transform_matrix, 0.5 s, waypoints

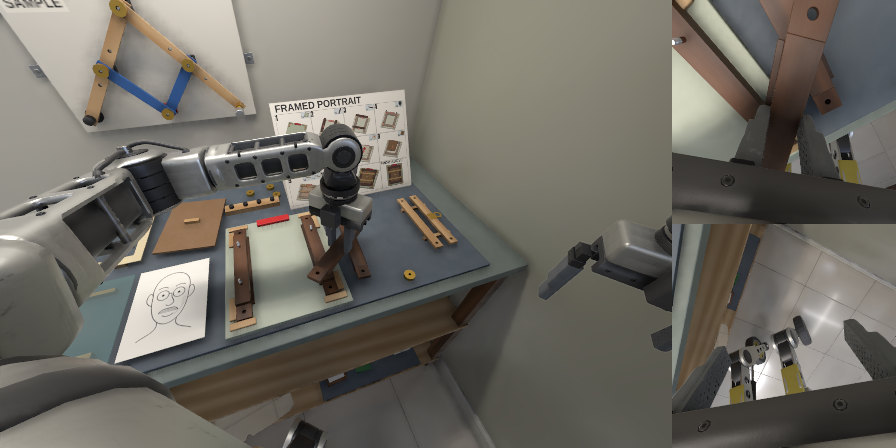R 379 -239 176, 0 0 -100, -22 -97 0, 110. L 438 147 91, -6 -3 -100, -15 -99 4, 27. Base. Head 21 44. Camera 117 30 478, 67 26 -70, 36 -93 0
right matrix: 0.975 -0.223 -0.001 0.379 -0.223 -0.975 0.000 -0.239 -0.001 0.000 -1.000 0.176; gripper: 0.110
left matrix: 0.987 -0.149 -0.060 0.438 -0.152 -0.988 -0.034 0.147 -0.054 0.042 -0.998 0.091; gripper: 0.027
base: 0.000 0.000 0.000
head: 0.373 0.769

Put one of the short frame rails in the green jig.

left matrix: 0.702 -0.701 -0.122 0.328 -0.710 -0.703 -0.049 0.201 -0.051 0.121 -0.991 0.089; gripper: 0.000
